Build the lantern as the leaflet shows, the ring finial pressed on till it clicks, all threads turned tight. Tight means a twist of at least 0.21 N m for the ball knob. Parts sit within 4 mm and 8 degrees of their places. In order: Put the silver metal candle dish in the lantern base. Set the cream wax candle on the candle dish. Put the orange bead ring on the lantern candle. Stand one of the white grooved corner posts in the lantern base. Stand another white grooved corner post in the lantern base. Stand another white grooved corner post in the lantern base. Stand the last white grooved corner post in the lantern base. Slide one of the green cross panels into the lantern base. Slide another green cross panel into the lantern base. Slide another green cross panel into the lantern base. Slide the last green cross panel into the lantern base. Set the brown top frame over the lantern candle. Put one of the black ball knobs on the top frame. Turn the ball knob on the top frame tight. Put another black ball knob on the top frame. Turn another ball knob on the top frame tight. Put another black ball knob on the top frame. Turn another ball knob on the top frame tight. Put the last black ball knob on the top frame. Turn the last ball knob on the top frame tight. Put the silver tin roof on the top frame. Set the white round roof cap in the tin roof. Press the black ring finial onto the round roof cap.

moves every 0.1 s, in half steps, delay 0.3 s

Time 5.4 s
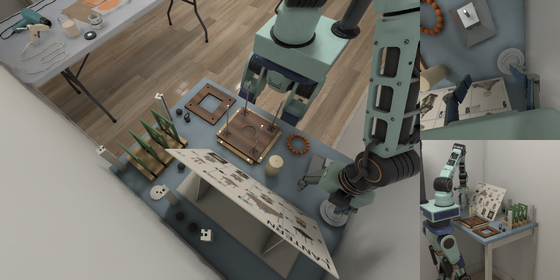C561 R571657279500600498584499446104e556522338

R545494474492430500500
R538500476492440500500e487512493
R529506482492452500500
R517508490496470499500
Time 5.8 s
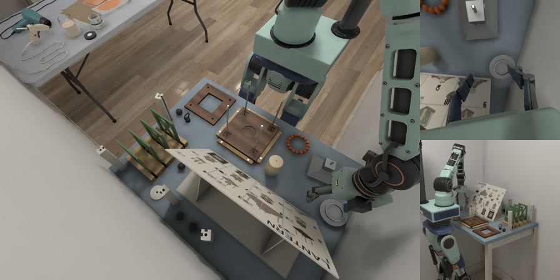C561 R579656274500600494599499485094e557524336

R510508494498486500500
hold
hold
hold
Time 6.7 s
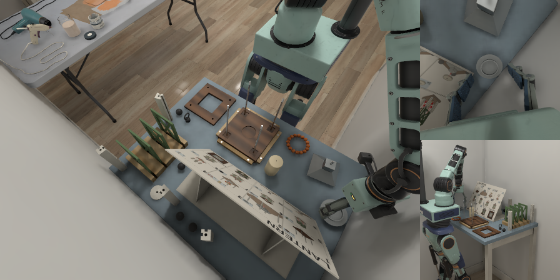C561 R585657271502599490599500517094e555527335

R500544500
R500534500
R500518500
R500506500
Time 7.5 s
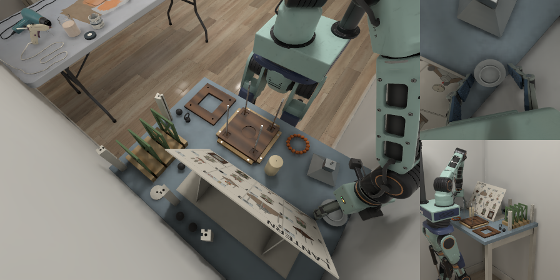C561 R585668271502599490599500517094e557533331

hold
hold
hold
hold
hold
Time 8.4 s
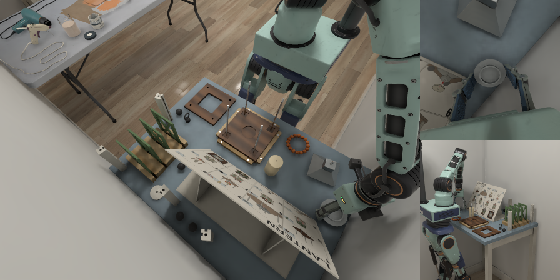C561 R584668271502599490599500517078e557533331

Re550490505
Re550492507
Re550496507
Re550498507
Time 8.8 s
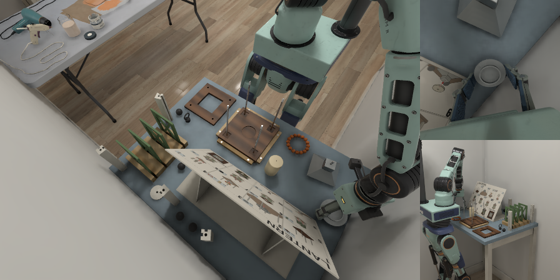C561 R585668271502599490599499517078e565530332

R500502500500500500500e550500505
Re550502505
Re550504507
R500502502500500500500e550506507
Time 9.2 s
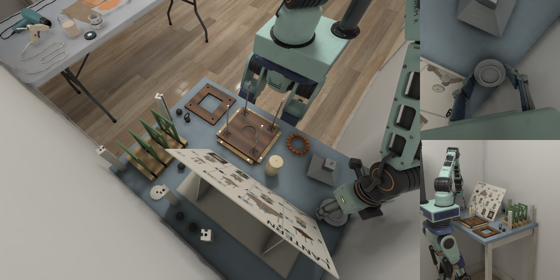C561 R585667271502599490599499517078e575530333

R500494502e535500510
R497482503e514490511
R489458512500502500500
R478438526
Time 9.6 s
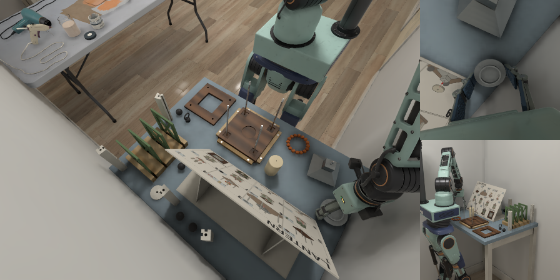C561 R584667271503599490599499517078e585530335

R465426543500504500500
R451422559502506500500
R443422569502508500500
R440422574502508500500
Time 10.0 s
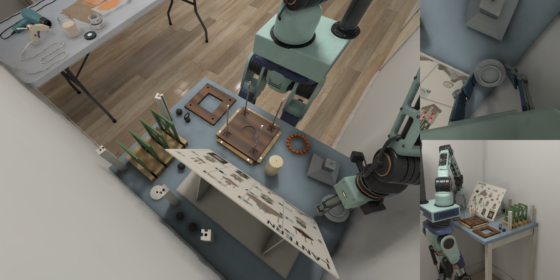C561 R581657275503599489599499516078e582519343

R439424576502508500500
R440424574504508501500
R438424574504508501500
R438424574502508500500
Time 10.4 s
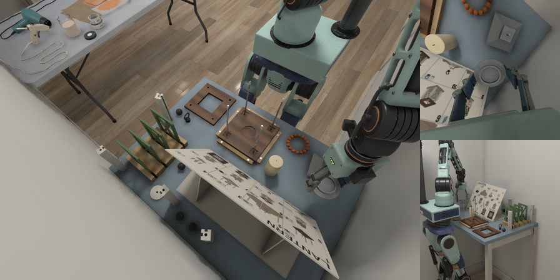C561 R570642288502599488599499511078e577507355

R435426575502508500500
R437430576504508501500
R434438579504508501500
R430452582501508502500
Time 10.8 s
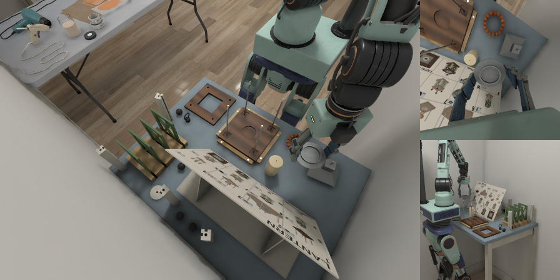C561 R556623307502599488600499504078e567492380

R427474584501508502500
R429498584502510500500
R438530574502508500500
R451560559501506502500
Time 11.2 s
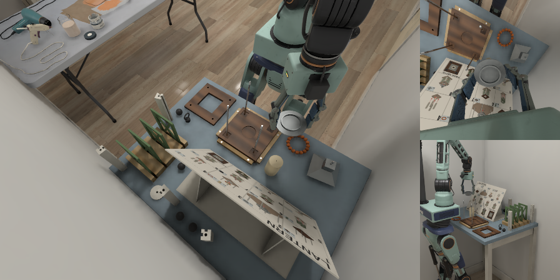C561 R541611324501599488600499498078e561487401

R467588537502504500500
R480608522502504500500
R484612515
R487608511
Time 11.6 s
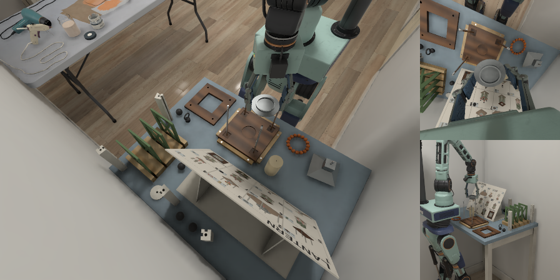C561 R529620339501599489600498493078e559488397

R489598510
R494588509
R495574505
R498552501
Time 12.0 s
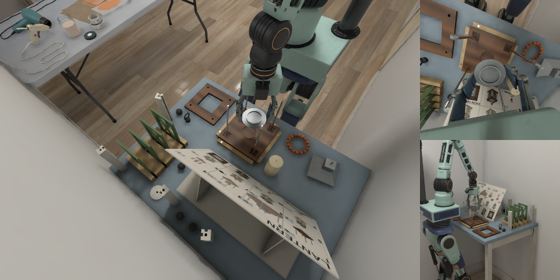C561 R526644343500600490600499491078e550496372

R500530498498502500500
R500510498
R500502500498500500500
hold
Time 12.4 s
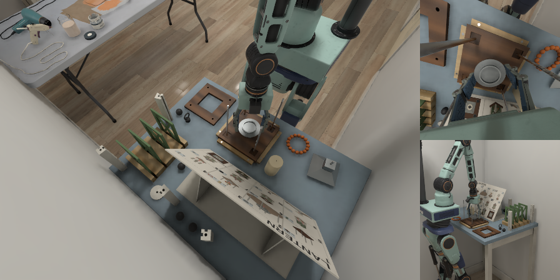C561 R525659344500600491600500491078e533504367

hold
R500498498
hold
R500500500
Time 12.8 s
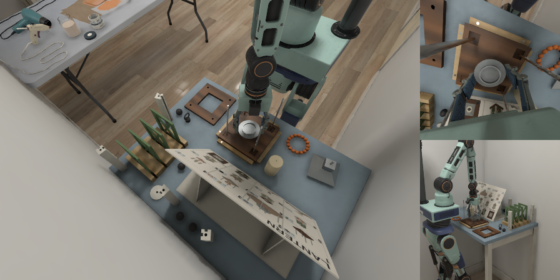C561 R525660344500599490600499491078e531504368

hold
hold
R498504501
R497508503501500502500
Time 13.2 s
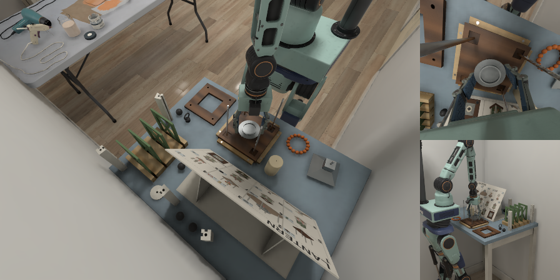C561 R525660344500599490600499491078e531504367

R498508501
R500506500
R500506500
R500506500
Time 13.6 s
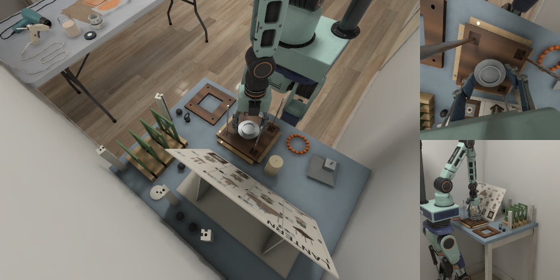C561 R524661344499599490600500491078e530505367

R500508500
R500512500
hold
hold
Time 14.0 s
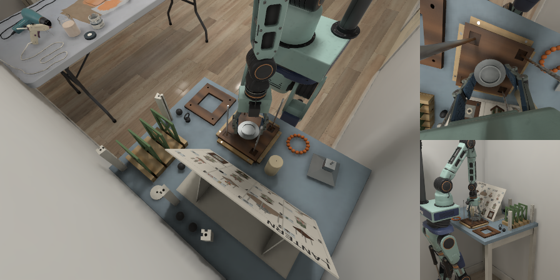C561 R524662344498599490600501491078e529505367

R502504500
R502498500
R502500500
hold
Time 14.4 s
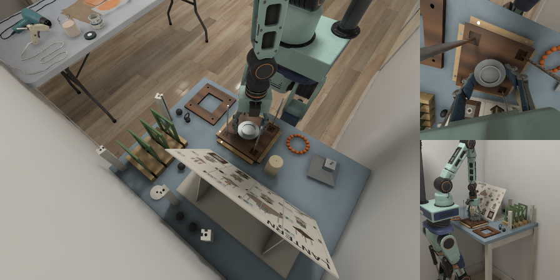C561 R524662344498599490600501491078e529505367

R500502500
R500502498
hold
R502502500
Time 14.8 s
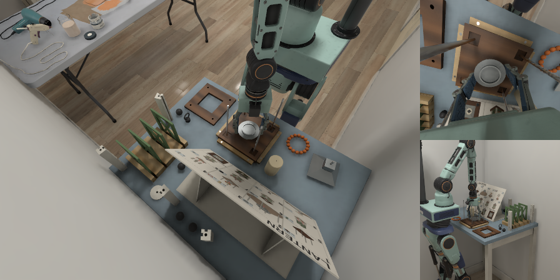C561 R525662344499600490600500491078e529505367

hold
R501502502500500498500
R500502502
hold
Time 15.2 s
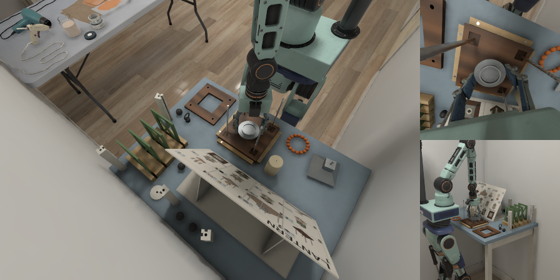C561 R525662344498599490600501491078e529505367

R498504500
hold
hold
R499504498
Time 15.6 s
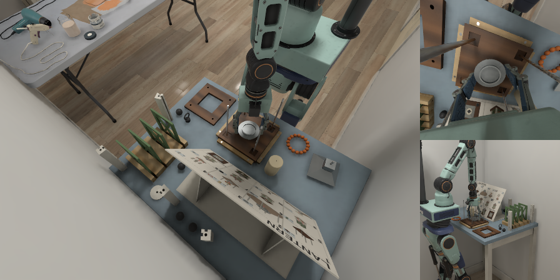C561 R525662344499600490600500491078e529505367

R499508498
R500510500
R500512500
hold
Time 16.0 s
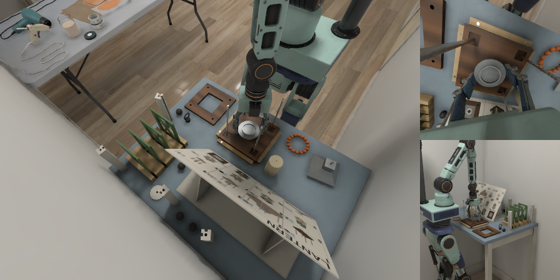C561 R525662344499600490600501491078e529505366

hold
R500504500
R500498500
R499500498
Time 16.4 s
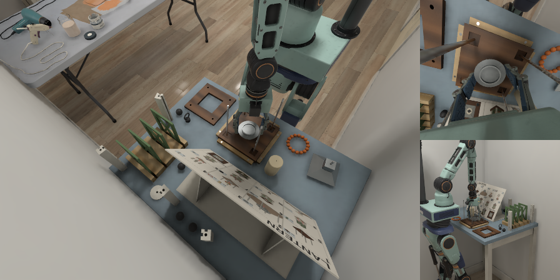C561 R525662344498599490600501491078e528506367

hold
R500502498
R502502499
R504502499
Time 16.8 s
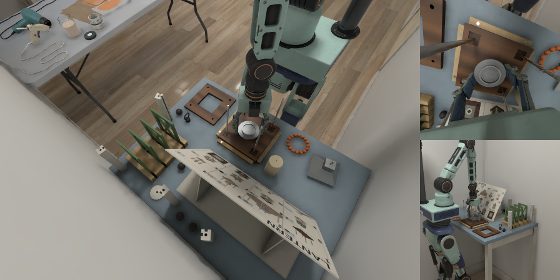C561 R524662344499600490600500491078e530505366

R504502501
R501502502
R501502504
R499502504
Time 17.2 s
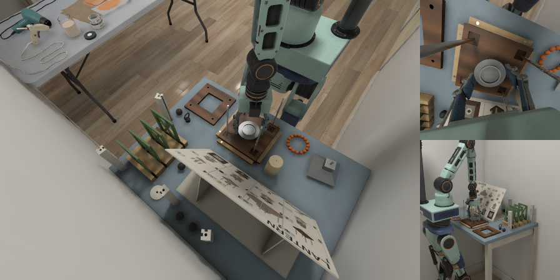C561 R525662344499600490600501490078e530505366

R497504503
R496504501
R496504499
R499504498
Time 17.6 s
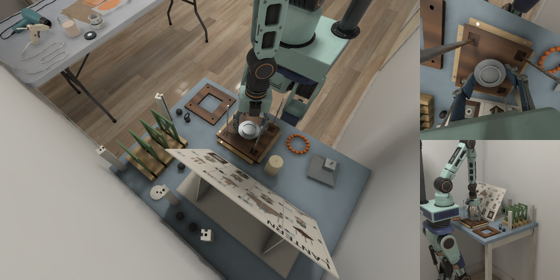C561 R525662344499599490600500491078e528505367

R499504496
R499508498
R500510498
R500512498
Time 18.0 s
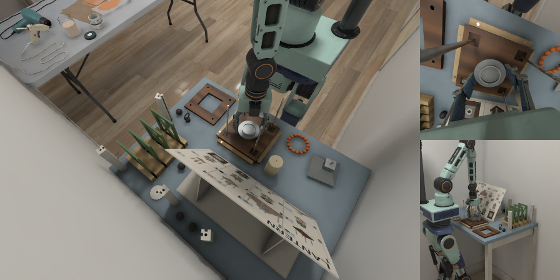C561 R525662344499600490600500490078e529505366

hold
hold
R500504500
R500498498
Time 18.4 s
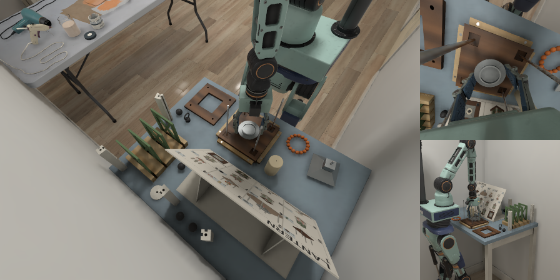C561 R525662344498599490600501490078e528505367

R499500498
R497502497
R500502498
R503502497
R504502499
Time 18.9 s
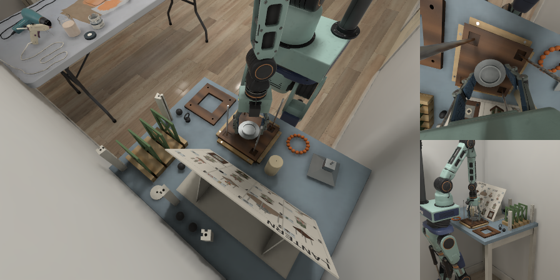C561 R524662344499600490600500491078e529505366

R503502503
R503502505
R501502506
R499502504
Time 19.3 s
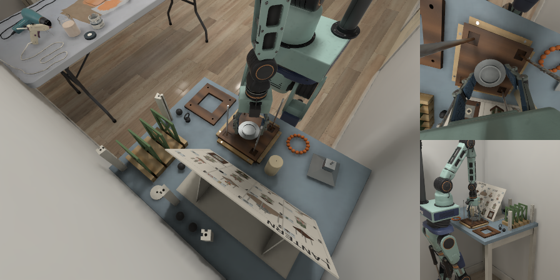C561 R525662344498600490600501490078e530505366

R495504503
R496504499
R495504497
R497504495
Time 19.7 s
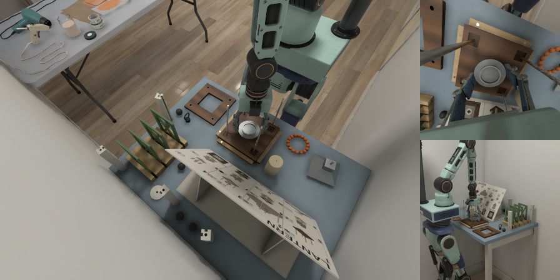C561 R525662345499600490600500491078e528505367

R497504493
R499508496
R500510498
R502512500
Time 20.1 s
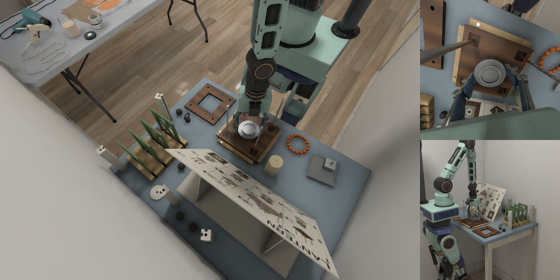C561 R525662344499600491600500490078e529505366

hold
hold
R502502500
R501496502
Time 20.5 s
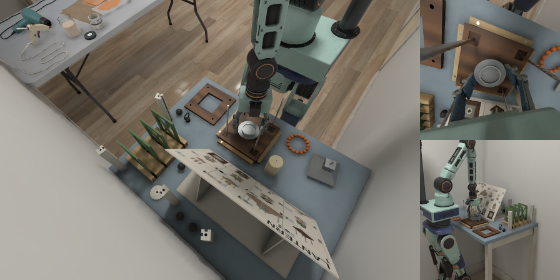C561 R525662344498599490600501490078e528505367

R503492503
R505492505502500500500
hold
hold
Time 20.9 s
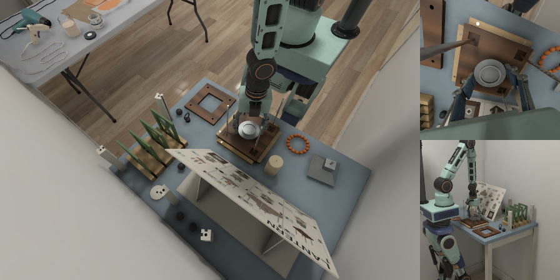C561 R525661344499600490600500491078e530505367

hold
hold
hold
hold
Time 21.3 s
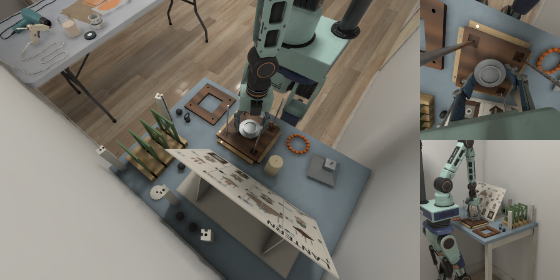C561 R525661345499600491600500491078e532504366

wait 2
R500502500
R500504500
R500506500
R500508500
R500508500
R500506500
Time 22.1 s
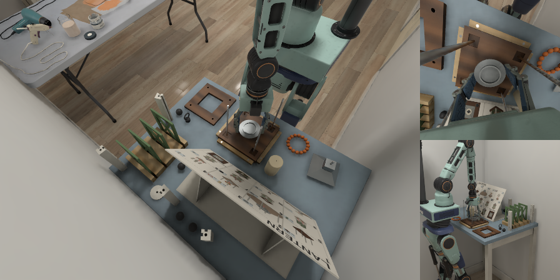C561 R525661345499600491600500491078e531505366

R500506500
hold
hold
R500502500500500500516
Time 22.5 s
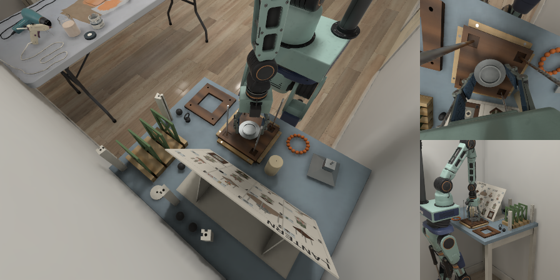C561 R525663345499600491600500491078e528506366

hold
hold
hold
hold
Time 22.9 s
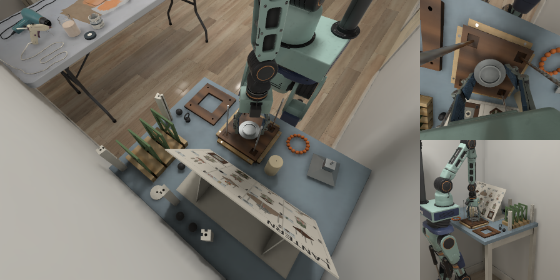C561 R525663345499600491600501491085e528506366

hold
R500488502
R500474502
R502454499
R503440497
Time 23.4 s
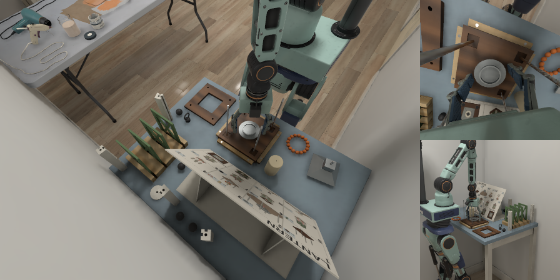C561 R525662345499600491600501490094e529506366

R506426493e605456535
R507412489e592454563
R508400483504500501476e573458583
R513394470
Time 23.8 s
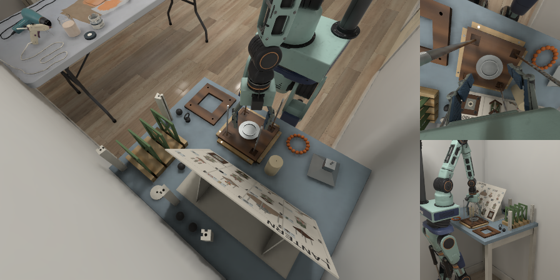C561 R526649344499600490600500491094e548497371

R516396459506500501500
R520402447506500499500
R526416434506500499500
R532442423506500499500
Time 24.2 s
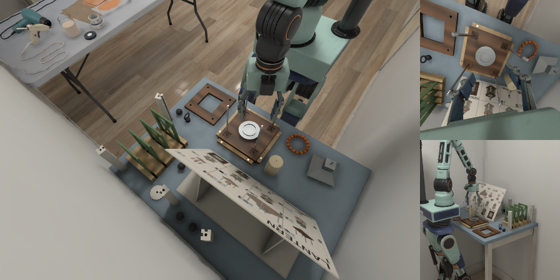C561 R529626338499600492600500491072e560489390

R538472414506500499500
R538514416506500499500
R531552429
R522584448502500500500
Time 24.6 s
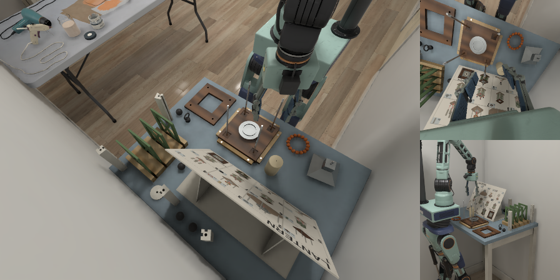C561 R536613322499600496600500491070e563489389

R516598465
R512598476
R505582487499500498500
R503556495
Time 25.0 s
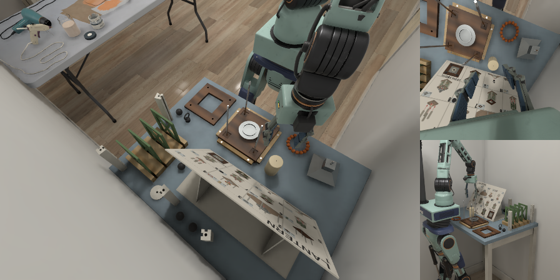C561 R541629310499600500600501491070e566497368

R500530498
R500512500
R500504500
hold
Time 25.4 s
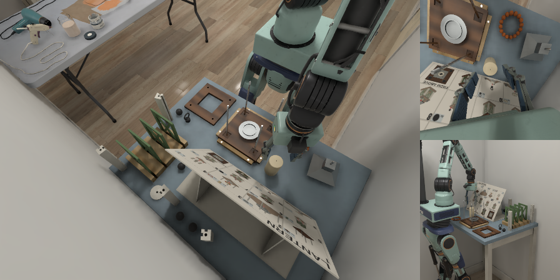C561 R542642308500600500600500491070e565503358

hold
hold
R500518500
R500538498
R500560498
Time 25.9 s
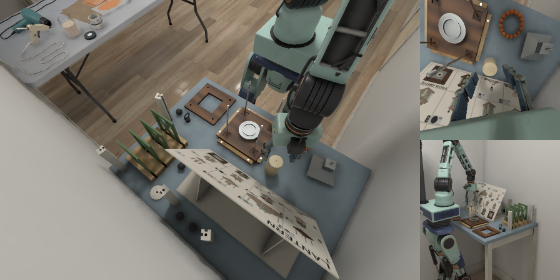C561 R542642308500600499600500491070e565503358

R500570498e496538454
R500554498e498532465
R500528500498500501500e496516483
R498510500
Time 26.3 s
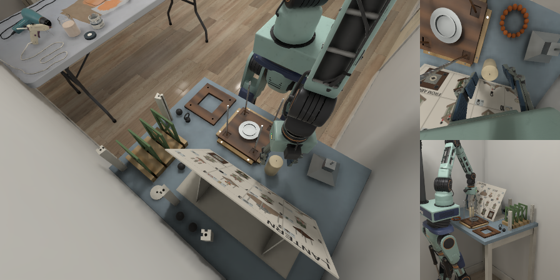C561 R542654308500600500600500491070e564510349

hold
hold
R502500500500500500463
hold
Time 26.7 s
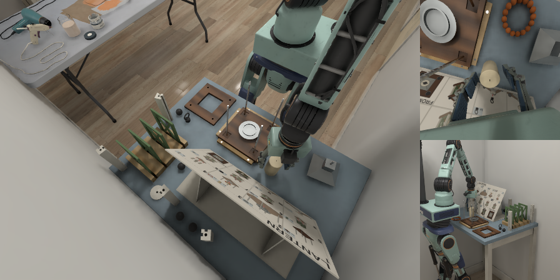C561 R542658307499600499600501491070e563512347

R500500500
hold
hold
hold
hold
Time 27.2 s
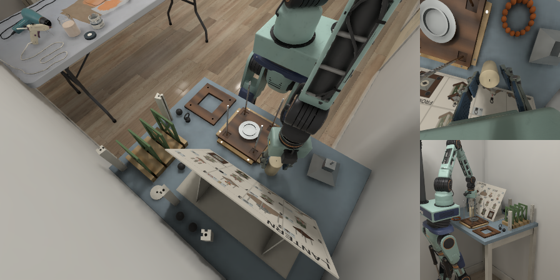C561 R542658307499600499600501491051e563512347

hold
hold
hold
hold
